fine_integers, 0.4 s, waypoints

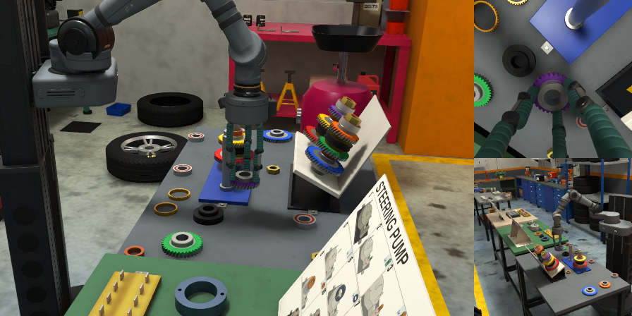R 463 -308 78, 0 0 -100, 35 94 0, 49. Base. Camera 216 -1430 583, 18 91 -38, 98 -19 2
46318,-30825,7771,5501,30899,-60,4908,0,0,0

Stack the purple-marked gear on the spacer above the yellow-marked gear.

47344,-20153,19324,5529,30930,8,3986,2,-18,0
